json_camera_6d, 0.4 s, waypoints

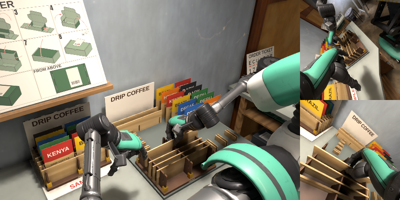R 88 152 1034, -9 80 59, -56 -54 63, 1, tips 15 39 124, 24 56 125, 5 56 125, -10 43 56, -21 39 54. L -65 193 833, -12 76 64, -82 29 -50, 72, tips 15 12 123, 16 -106 123, 6 -44 75, -10 -40 66, -21 -39 59. Base. Camera 784, 2 -85 -52
{"right": {"position": [0.088, 0.152, 1.034], "rotation": [-0.824, 0.275, -0.496, -0.559, -0.535, 0.633], "gripper": 0.001, "thumb": [0.015, 0.039, 0.124], "index": [0.024, 0.056, 0.125], "middle": [0.005, 0.056, 0.125], "ring": [-0.010, 0.043, 0.056], "little": [-0.021, 0.039, 0.054]}, "left": {"position": [-0.065, 0.193, 0.833], "rotation": [0.564, 0.578, -0.590, -0.817, 0.290, -0.498], "gripper": 0.072, "thumb": [0.015, 0.012, 0.123], "index": [0.016, -0.106, 0.123], "middle": [0.006, -0.044, 0.075], "ring": [-0.010, -0.040, 0.066], "little": [-0.021, -0.039, 0.059]}, "base": [0.000, 0.000, 0.000]}

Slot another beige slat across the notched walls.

{"right": {"position": [0.089, 0.152, 1.034], "rotation": [-0.824, 0.274, -0.496, -0.559, -0.536, 0.633], "gripper": 0.007, "thumb": [0.015, 0.036, 0.124], "index": [0.024, 0.058, 0.125], "middle": [0.005, 0.058, 0.125], "ring": [-0.010, 0.042, 0.058], "little": [-0.021, 0.039, 0.056]}, "left": {"position": [-0.064, 0.193, 0.833], "rotation": [0.564, 0.578, -0.590, -0.817, 0.289, -0.498], "gripper": 0.072, "thumb": [0.015, 0.011, 0.124], "index": [0.016, -0.106, 0.123], "middle": [0.006, -0.044, 0.075], "ring": [-0.010, -0.040, 0.065], "little": [-0.021, -0.039, 0.059]}, "base": [0.000, 0.000, 0.000]}
